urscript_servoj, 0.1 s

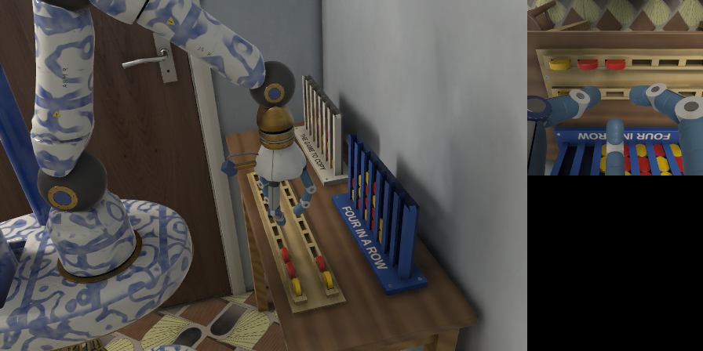R joints 11 10 4 123 -1 47 -67, 417 -49 893, 1 0 -100, 50 87 0, 32, tips 0 -24 146, 21 12 146, -21 12 147. Torso joints 450. Base. Camera 287 -728 1425, 12 83 -54, 98 -20 -9
servoj([0.1924, 0.1735, 0.0627, 2.1388, -0.0178, 0.8168, -1.1670])
rq_move(198)
set_thumb([0.000, -0.024, 0.146])
set_index([0.021, 0.012, 0.146])
set_middle([-0.021, 0.012, 0.147])
set_torso([0.450])
set_base([0.000, 0.000, 0.0000])

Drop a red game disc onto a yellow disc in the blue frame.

servoj([0.1894, 0.2538, 0.0600, 2.2231, -0.0288, 0.6566, -1.1571])
